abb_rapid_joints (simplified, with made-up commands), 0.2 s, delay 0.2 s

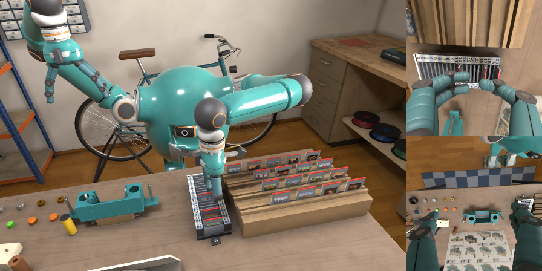R joints 45 143 22 93 -32 115 123, 312 -311 324, 0 0 -100, 0 100 0, 126, tips 0 -75 146, 12 74 147, -12 74 147. L joints 136 43 -81 81 -70 95 67, 531 14 96, 0 -1 -100, 100 -1 0, 14, tips 0 16 129, 12 -15 131, -12 -15 131. Torso joints 352. Base. Camera 1010 -64 598, -83 11 -55, 17 98 -6
T_ROB_R: MoveAbsJ [45.3,142.5,22.0,92.9,-31.6,114.9,123.4], v10, fine, tool0;
T_ROB_R: g_MoveTo 126.1;
T_ROB_R: Set_thumb [0.0,-74.9,145.6];
T_ROB_R: Set_index [11.5,73.6,146.7];
T_ROB_R: Set_middle [-11.5,73.6,146.7];
T_ROB_L: MoveAbsJ [136.2,43.5,-80.6,80.6,-70.0,95.1,67.3], v10, fine, tool0;
T_ROB_L: g_MoveTo 13.8;
T_ROB_L: Set_thumb [0.0,16.3,129.3];
T_ROB_L: Set_index [11.5,-14.6,130.6];
T_ROB_L: Set_middle [-11.5,-14.8,130.8];
Set_torso [352.1];
Set_base [0.0,0.0,0.0];

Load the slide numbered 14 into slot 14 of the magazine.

T_ROB_L: MoveAbsJ [136.6,57.2,-77.3,104.1,-65.8,94.6,78.0], v500, fine, tool0;
T_ROB_L: g_MoveTo 13.9;
T_ROB_L: Set_thumb [0.0,17.0,129.2];
T_ROB_L: Set_index [11.5,-14.8,130.5];
T_ROB_L: Set_middle [-11.5,-14.5,130.8];
